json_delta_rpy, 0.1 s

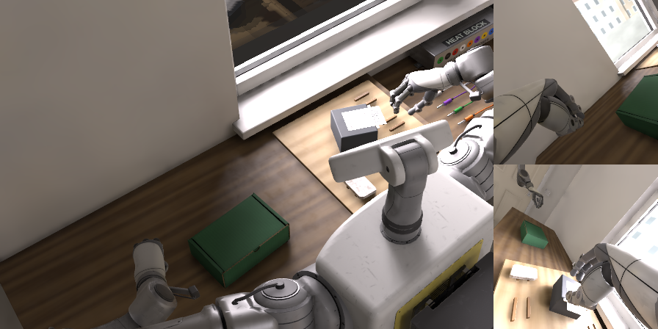R 497 -533 974, 27 32 -91, 57 71 42, 30, tips 15 28 134, 25 74 135, 7 74 135, -11 44 71. L 549 256 980, 45 -22 -86, -78 36 -50, 0, tips 17 -44 134, 25 -55 135, 7 -53 135, -11 -44 65. Base. Camera -389 590 2383, 55 -36 -75, -63 -77 -8

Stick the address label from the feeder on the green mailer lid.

{"right": {"grip": 0.28}, "base": {"forward": -3.1, "left": -16.6, "turn_left": 1.2}}
